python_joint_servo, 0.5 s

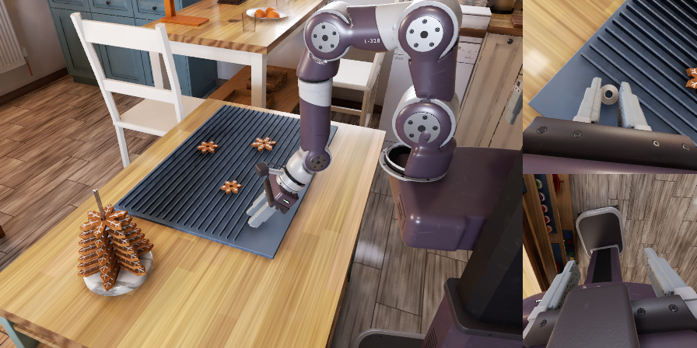R joints -21 -11 11 138 0 42 21, 256 -110 274, 0 0 -100, 0 -100 0, 94. L joints 71 12 76 97 -149 43 5, 89 517 39, -17 60 -78, 96 27 1, 26. Torso joints 737. Base. Camera -619 405 693, 80 11 -59, 14 -99 1
right.servo_j([-0.374, -0.198, 0.197, 2.408, 0.000, 0.737, 0.374])
right.gripper.move(0.094)
left.servo_j([1.244, 0.214, 1.320, 1.701, -2.605, 0.753, 0.087])
left.gripper.move(0.026)
torso.move(0.737)
base.move(0.000, 0.000, 0.000)

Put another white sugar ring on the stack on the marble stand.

left.servo_j([1.371, 0.057, 1.032, 1.868, -2.419, 0.524, -0.184])
left.gripper.move(0.022)
